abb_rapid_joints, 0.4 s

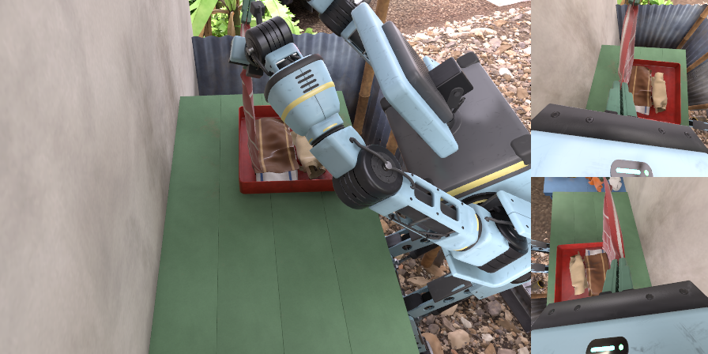R joints 155 48 -76 48 -51 107 -72, 569 -365 409, 20 71 -67, 96 -1 28, 2. L joints 154 -2 -74 48 118 -75 -37, 569 -142 412, 18 -71 -69, -97 1 -26, 2. Torso joints 288. Base. Camera 583 736 974, -4 -68 -73, -100 6 0
T_ROB_R: MoveAbsJ [155.0,47.9,-76.4,48.0,-51.2,107.1,-72.5], vmax, fine, tool0;
T_ROB_R: g_MoveTo 1.8;
T_ROB_L: MoveAbsJ [154.1,-2.0,-73.7,47.7,117.6,-75.2,-36.8], vmax, fine, tool0;
T_ROB_L: g_MoveTo 1.9;
Set_torso [288.4];
Set_base [0.0,0.0,0.0];

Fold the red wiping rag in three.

T_ROB_R: MoveAbsJ [152.2,53.3,-75.7,57.5,-50.1,103.6,-70.3], vmax, fine, tool0;
T_ROB_R: g_MoveTo 0.0;
T_ROB_L: MoveAbsJ [153.6,1.0,-76.6,55.9,117.7,-72.3,-32.8], vmax, fine, tool0;
T_ROB_L: g_MoveTo 1.6;
Set_torso [287.4];
Set_base [-0.1,0.0,0.0];
